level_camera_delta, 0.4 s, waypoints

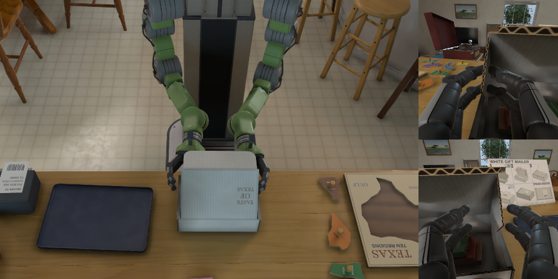R -27 1105 709, -7 1 -100, -100 0 7, 60, tips 18 -38 146, 18 38 146, -18 38 146, -18 -38 146. L 177 1102 703, 12 -3 -99, -99 -2 -12, 0, tips 18 6 145, 18 -8 146, -18 -10 146, -18 4 144. Base. Camera 1216, 3 78 62, 100 -4 0

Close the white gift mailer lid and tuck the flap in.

R513497573529502498501t500499499i500500500m500500500r500500500 L500503500501500499500t500498498i500518491m500511496r500484491 B500500500
